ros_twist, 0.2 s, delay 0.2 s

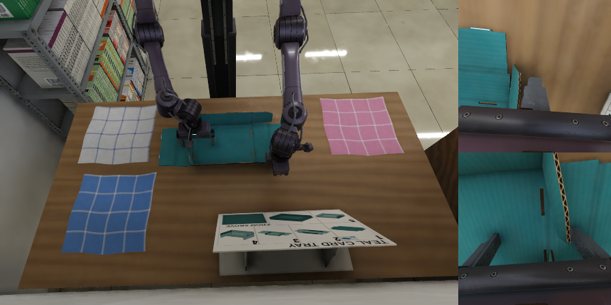R 460 -106 15, 0 0 -100, -2 -100 0, 110. L 603 180 39, -1 1 -100, 100 0 -1, 0. Base. Camera 964 12 871, -47 0 -88, 5 100 -2

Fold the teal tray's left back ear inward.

right_twist: {linear: {x: 0.000, y: 0.000, z: 0.000}, angular: {x: 0.00, y: 0.00, z: 0.00}}
right_gripper: {position: 0.110}
left_twist: {linear: {x: 0.000, y: 0.000, z: 0.000}, angular: {x: 0.00, y: 0.00, z: 0.00}}
left_gripper: {position: 0.000}
cmd_vel: {linear: {x: 0.000, y: 0.000}, angular: {z: 0.00}}
